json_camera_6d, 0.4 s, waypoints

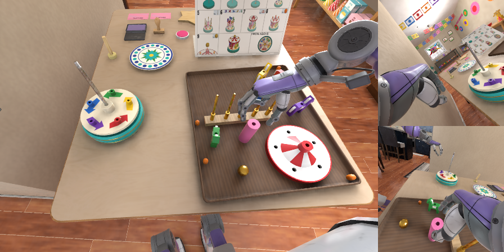R 188 -21 422, -9 76 65, -96 -25 15, 54, tips 15 13 124, 23 81 126, 6 81 126, -10 40 66. L -472 -27 360, 10 2 100, -17 99 0, 10, tips 15 -34 125, 21 -60 126, 4 -59 125, -12 -60 122. Base. Head -18 59. Camera 1205, 0 -51 -86
{"right": {"position": [0.188, -0.021, 0.422], "rotation": [-0.274, 0.604, -0.749, -0.957, -0.248, 0.150], "gripper": 0.054, "thumb": [0.015, 0.013, 0.124], "index": [0.023, 0.081, 0.126], "middle": [0.006, 0.081, 0.126], "ring": [-0.010, 0.040, 0.066]}, "left": {"position": [-0.472, -0.027, 0.360], "rotation": [0.981, 0.166, -0.099, -0.167, 0.986, -0.005], "gripper": 0.010, "thumb": [0.015, -0.034, 0.125], "index": [0.021, -0.060, 0.126], "middle": [0.004, -0.059, 0.125], "ring": [-0.012, -0.060, 0.122]}, "base": [0.000, 0.000, 0.000], "head": [-0.318, 1.036]}

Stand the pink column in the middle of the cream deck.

{"right": {"position": [0.190, -0.019, 0.425], "rotation": [-0.274, 0.604, -0.749, -0.957, -0.246, 0.152], "gripper": 0.053, "thumb": [0.015, 0.012, 0.124], "index": [0.023, 0.082, 0.126], "middle": [0.006, 0.081, 0.126], "ring": [-0.010, 0.040, 0.066]}, "left": {"position": [-0.472, -0.027, 0.360], "rotation": [0.981, 0.166, -0.098, -0.167, 0.986, -0.005], "gripper": 0.010, "thumb": [0.015, -0.034, 0.124], "index": [0.021, -0.060, 0.126], "middle": [0.004, -0.060, 0.125], "ring": [-0.012, -0.061, 0.122]}, "base": [0.000, 0.000, 0.000], "head": [-0.318, 1.036]}
